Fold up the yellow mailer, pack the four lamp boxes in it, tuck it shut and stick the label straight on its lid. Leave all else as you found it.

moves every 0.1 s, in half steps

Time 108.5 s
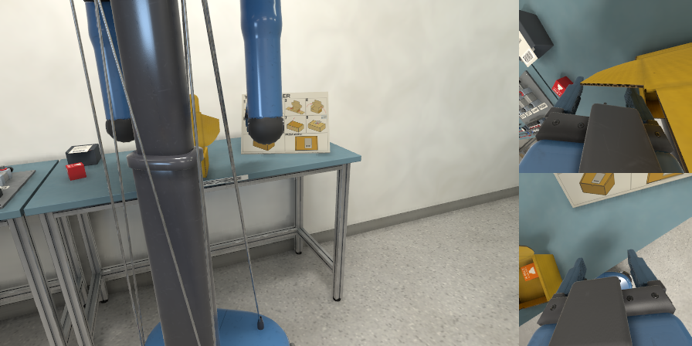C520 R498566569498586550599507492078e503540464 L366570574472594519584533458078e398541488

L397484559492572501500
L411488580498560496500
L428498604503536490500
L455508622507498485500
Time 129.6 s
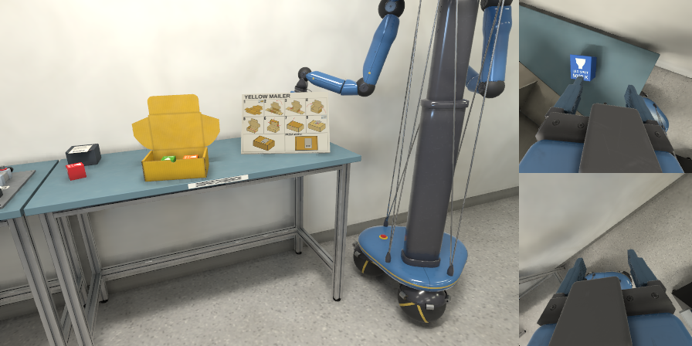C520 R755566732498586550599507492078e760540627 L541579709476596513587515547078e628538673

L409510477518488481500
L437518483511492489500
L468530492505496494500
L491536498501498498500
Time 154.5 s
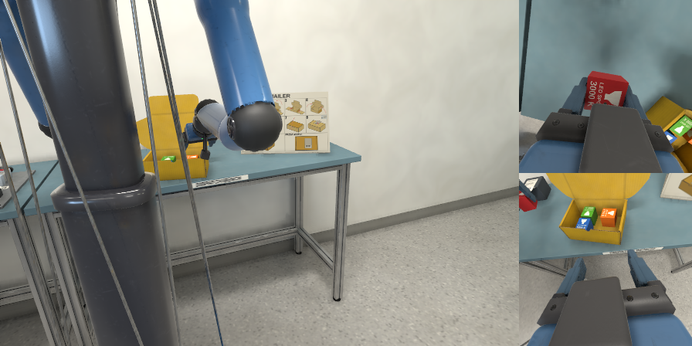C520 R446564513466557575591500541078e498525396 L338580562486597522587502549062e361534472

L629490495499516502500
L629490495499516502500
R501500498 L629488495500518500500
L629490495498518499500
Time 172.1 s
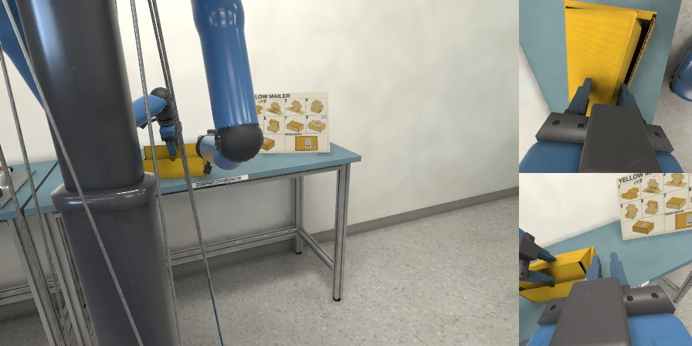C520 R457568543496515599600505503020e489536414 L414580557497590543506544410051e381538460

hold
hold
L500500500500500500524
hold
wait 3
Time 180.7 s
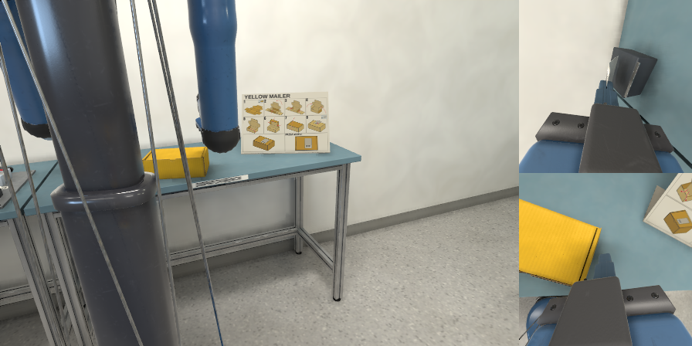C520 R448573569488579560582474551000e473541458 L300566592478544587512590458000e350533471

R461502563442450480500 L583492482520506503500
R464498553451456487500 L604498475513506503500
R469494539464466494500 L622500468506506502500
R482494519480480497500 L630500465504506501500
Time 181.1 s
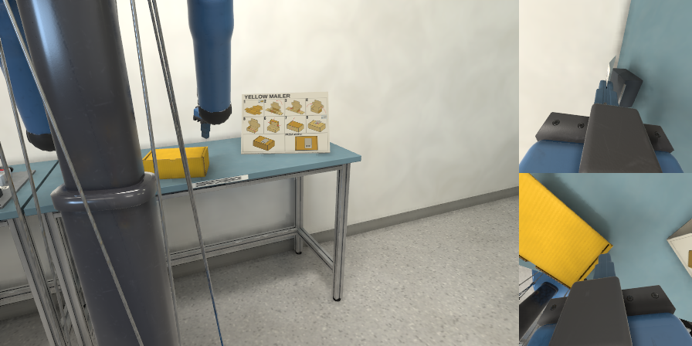C520 R440574582483596522557491582000e466529491 L323565587480535591508594466000e361539458

R493494505 L631500463504508501500
L631502463503508500500
R501498498500500500500 L630502465503506500500
L630504467502506501500
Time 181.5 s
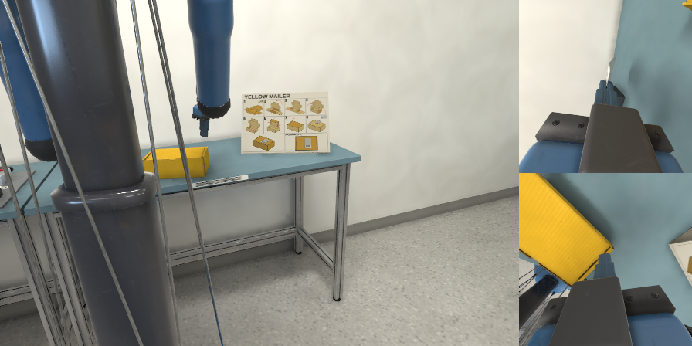C520 R439573582483597519554493584000e466527494 L352566579485533593507594467000e368541445

L629504469502508501500
R499500502 L629504469503508500500
L628504466503508500500
L628504466502508501500
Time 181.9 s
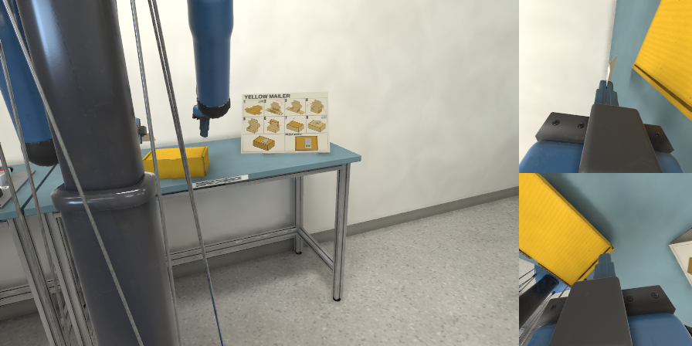C520 R439573582483597518554493584000e466527494 L380566571489532594504595469000e369542438

L628504466502506501500
L624504468503506500500
L616502472503506500500
L597502477500506500500
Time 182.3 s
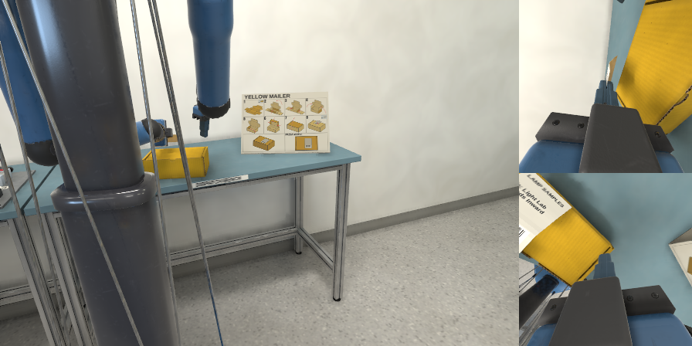C520 R439573582483597519554493584000e466527494 L408567564493529595502596471000e371542440

L572504483500504500500
L540502491
L514500496500502500500
L501500498
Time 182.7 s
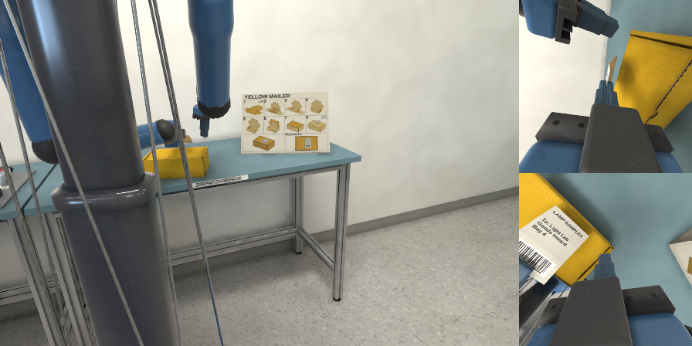C520 R439573582483597519554493584000e466527494 L418567561495529596502596471000e373542442

hold
hold
hold
L500520497
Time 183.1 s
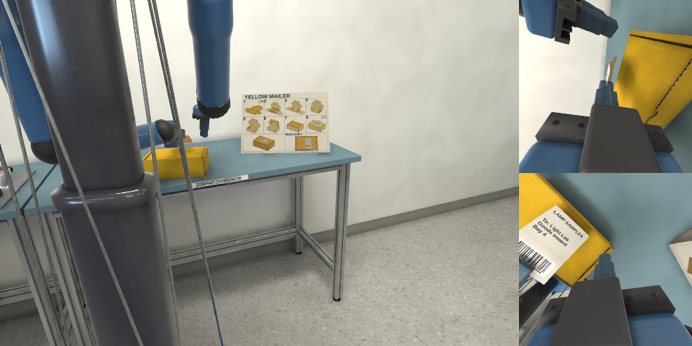C520 R439573582483597519554493584000e466527494 L418567561495529596502596471000e373542442

L498540493
L499544489
R496500499 L500540487
R480502497 L500536487
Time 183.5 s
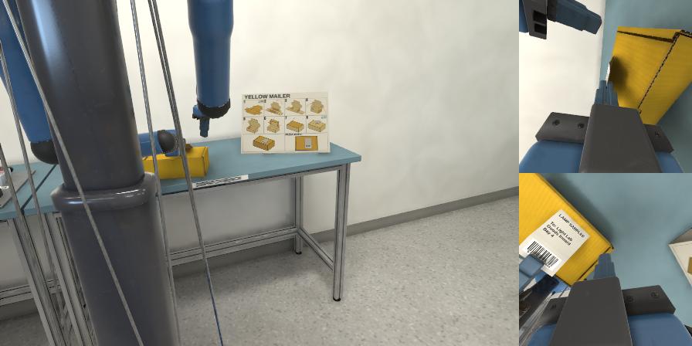C520 R439573582483597519554493584000e465527494 L418575560495529596502596471000e373542441

R459506493 L500532487
R448508492 L500528490
R443506491 L500524490
R442508490 L499514494
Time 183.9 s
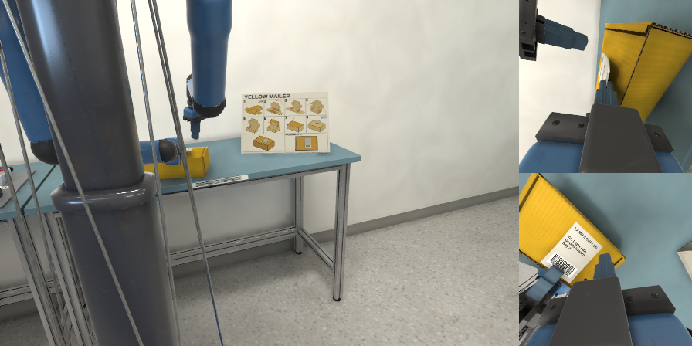C520 R428575581483597519554493584000e461526494 L418583557495529596502596471000e373542441

R443510491
R449514490
R455516493
R471522495
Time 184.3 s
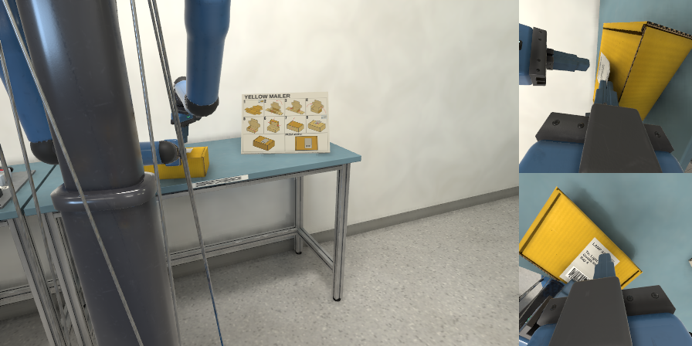C520 R418578579483597518554493584000e456525494 L418583557495529596502596471000e373542441

R486526499
R494528498
R498526499
R501524498
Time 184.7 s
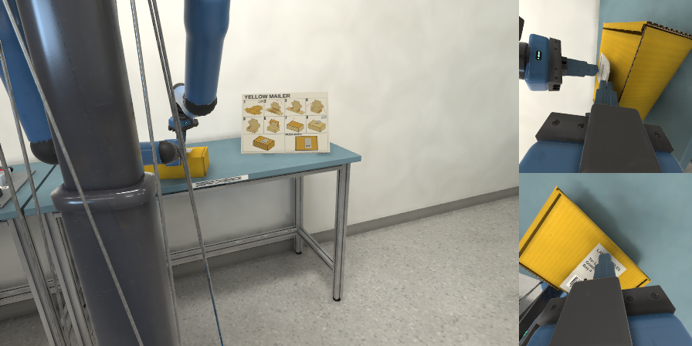C520 R415584578483597518554493584000e455524494 L418583557495529596502596471000e373542441

R500520500
R500518500
hold
hold
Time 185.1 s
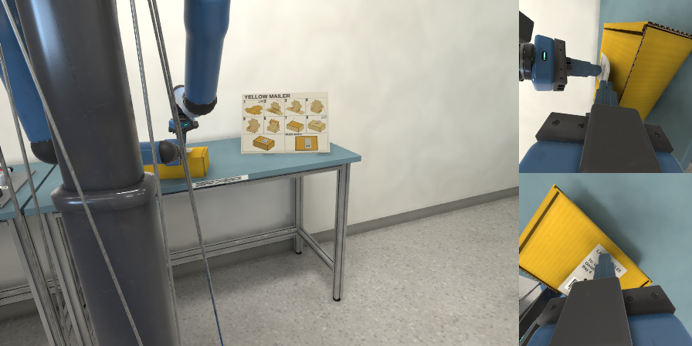C520 R415585579483597519554493584000e455524494 L418583557495529596501596471000e373542442

L499502504
hold
hold
hold
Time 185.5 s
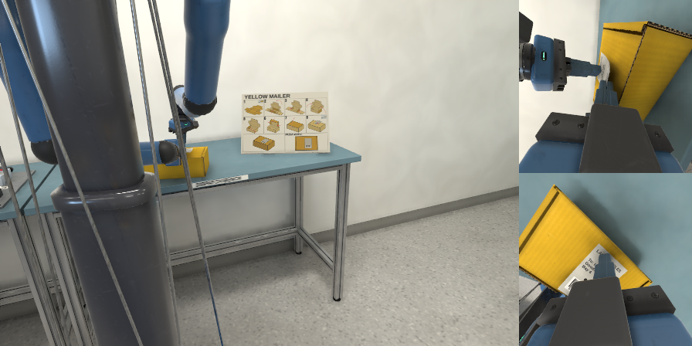C520 R415585579483597519554493584000e455524495 L418583557495529596501596471000e373542442

L499500502500500500512
hold
hold
hold
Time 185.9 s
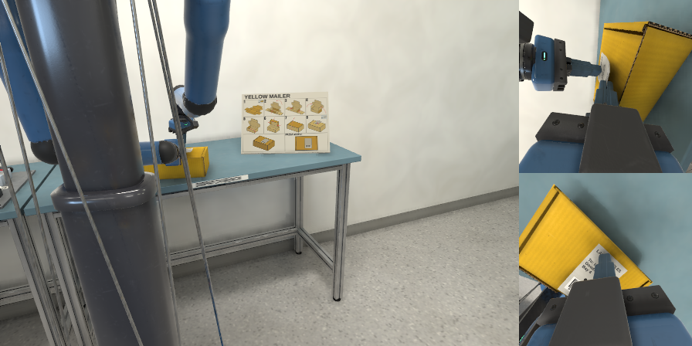C520 R415585579483597519554493584000e455524495 L418583557495529596501596471001e373542442

hold
hold
hold
hold
hold
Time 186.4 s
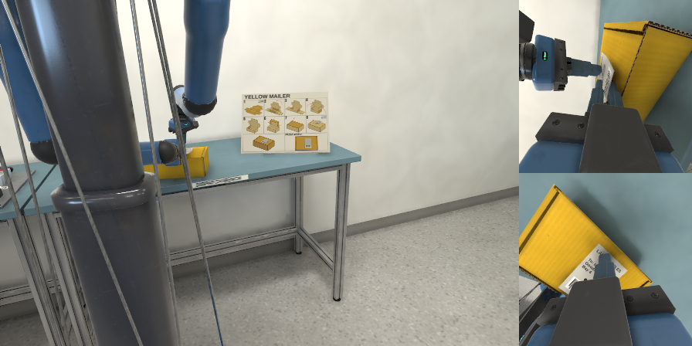C520 R415585579483597519554493584000e455524495 L417583557495529596501596471012e373542441

L500496487
L502488466
L502482448493500499500
L504482437484502495500
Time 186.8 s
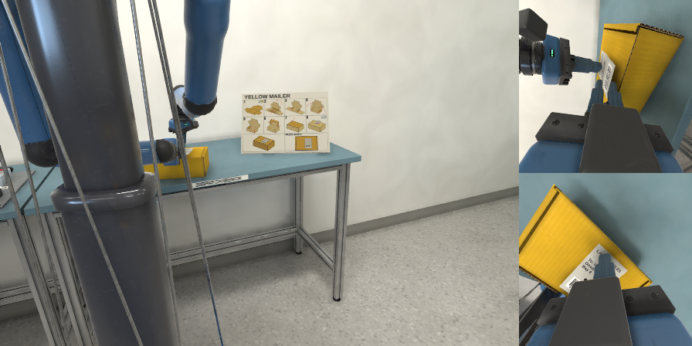C520 R415585579483597519554493584000e455524495 L418580550495531595502595469012e369542436

R501508496 L500492432470506489500
R501498493 L500504429454508484500
R500490490 L503508426445512480500
R501484476 L506508415439514477500
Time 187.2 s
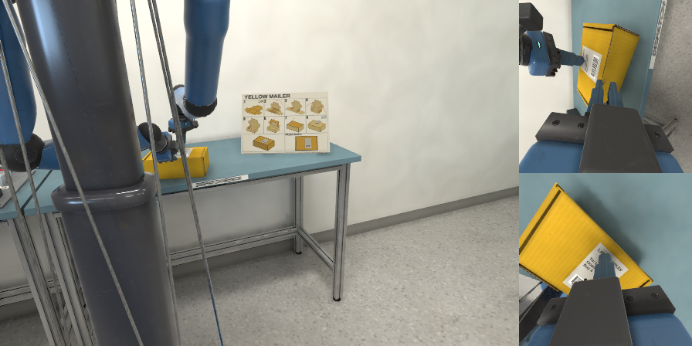C520 R415585578483597518554493584000e456525493 L418580533506559580509580441012e361541427

R503486457 L505506402433516475500
R503498457 L506504411439514477500
R503510470 L506500431454512481500
R502520484 L504500460471508488500
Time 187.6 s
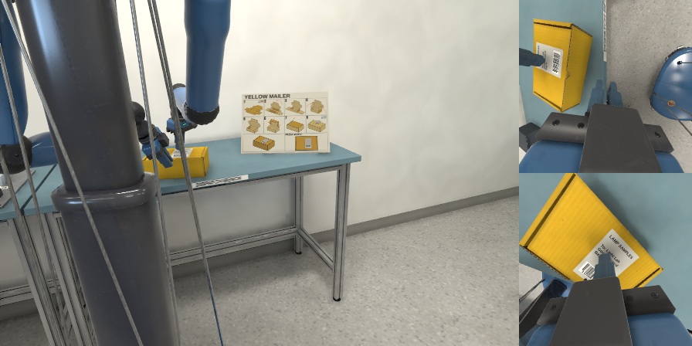C520 R415584569483597519554493584000e458530486 L419581514525585547512546412012e359540422

R499524494 L503502487
R498518499 L500502500496500499500
hold
R500504497
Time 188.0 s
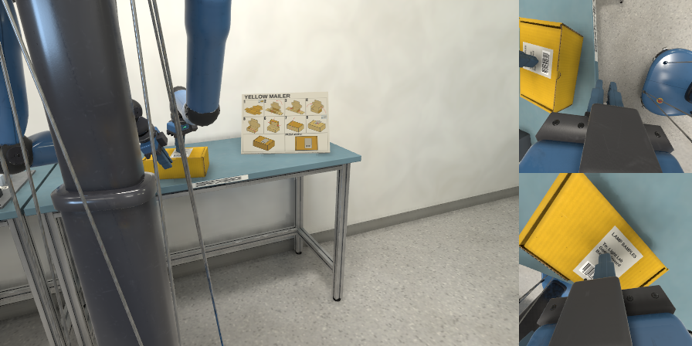C520 R416586569483597519554493584000e458530485 L420581512527587542511541409012e360540422

R501492493
R500484477
R501482457
R504494452
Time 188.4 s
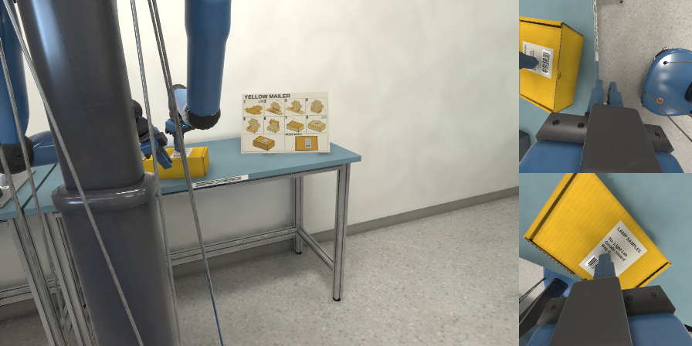C520 R415584565483597518554493584000e459533480 L419581513527587542512540409012e360540422

R504508465
R501518483
R499524494
R499518502
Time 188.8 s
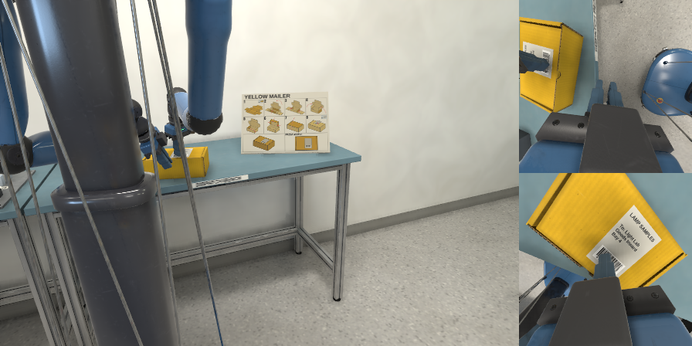C520 R416586558483597519554493584000e461535476 L419581513527587542511540409012e360540422

hold
hold
hold
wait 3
L499502504
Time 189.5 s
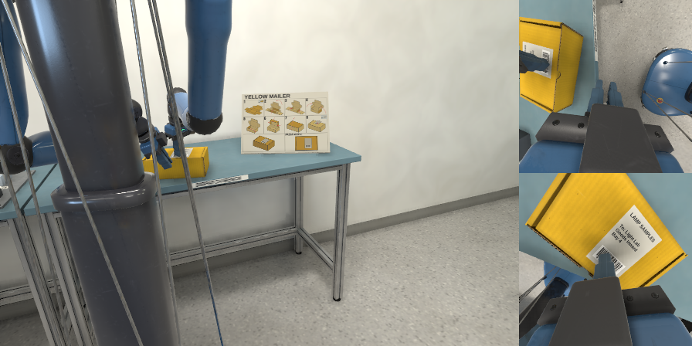C520 R416586558483597519554493584000e461535476 L419581512527587542511540409012e360540422

hold
hold
R499508502500500500540 L499500502500500500540
R499496502500500500540 L499500502500500500540
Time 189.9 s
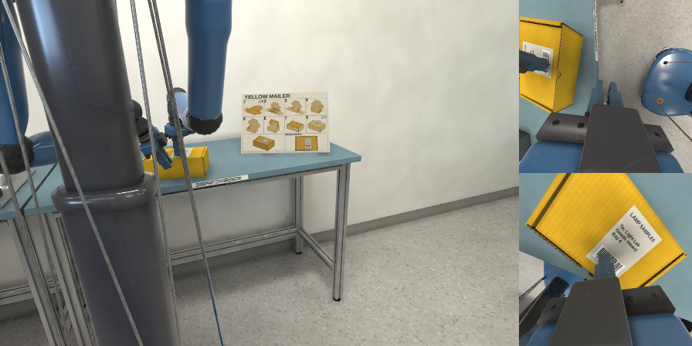C520 R416586558484597519554493584000e461535476 L419581513527587542512541409012e360540422

R500480500500500500540 L499500502500500500540
R506462499500500500540 L500500500500500500540
R515452497502500501540 L501500498500500500540
R523448493502500501540 L501500498500500500539
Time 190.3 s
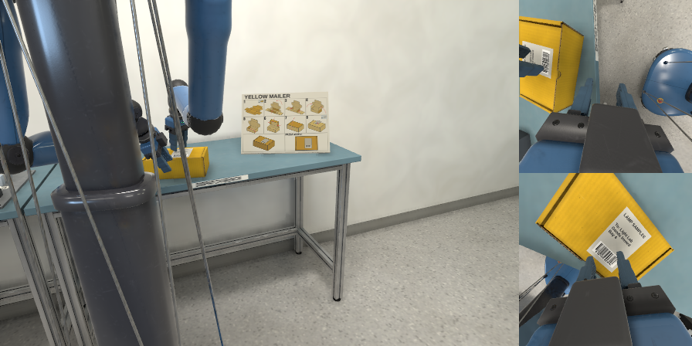C520 R417579558483597519554493584041e461535476 L419582513527587542512540409045e360540422

R532446492500500500529
R542448492
R546450490
R546456490
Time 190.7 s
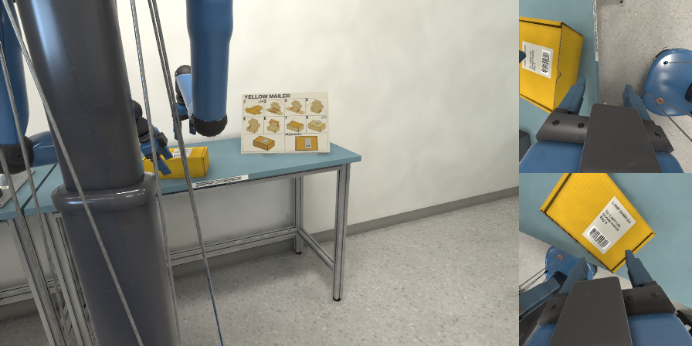C520 R427566556483597519554493584070e464536475 L419582513527587542512540409070e360540422

R539464492
R529472492
R522478495
R512488497
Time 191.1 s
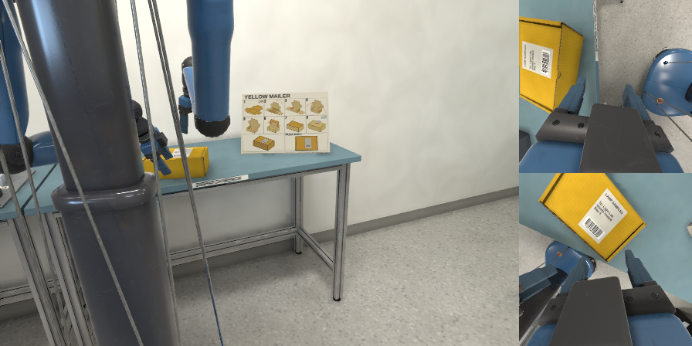C520 R434560555483597519554493584070e466536474 L419582513527587542512540409070e360540422

hold
hold
hold
hold
L500498497
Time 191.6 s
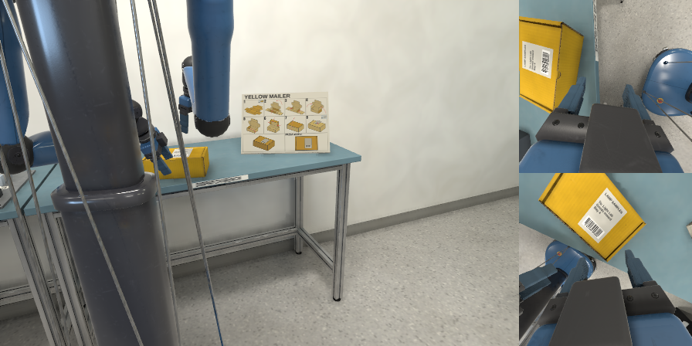C520 R434560555483597519554493584070e466536475 L419582513527587542512540409070e360540422

hold
L501498498
hold
L500500500
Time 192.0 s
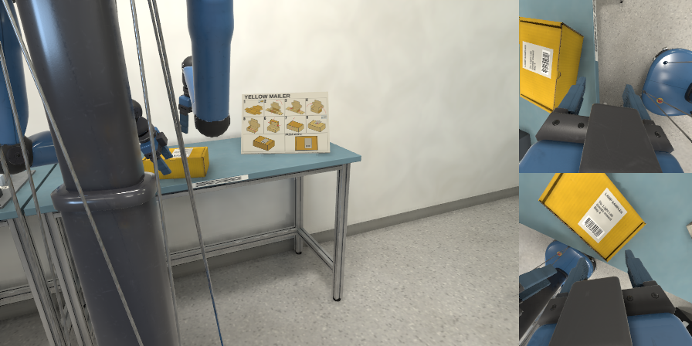C520 R434560555483597519554493584070e466536475 L419581513527587542512540409070e360540422

hold
hold
hold
hold
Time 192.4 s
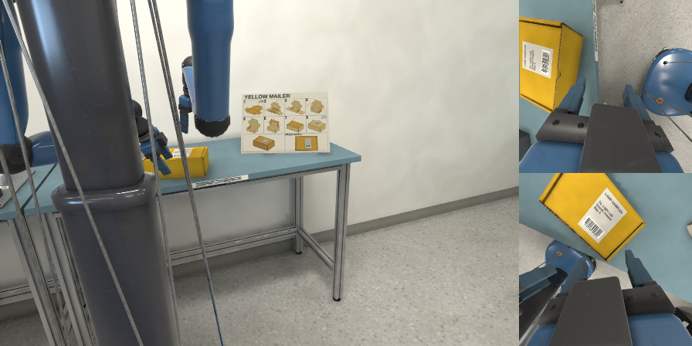C520 R434560555483597519554493584070e466536475 L419581513527587542512540409070e360540422

done
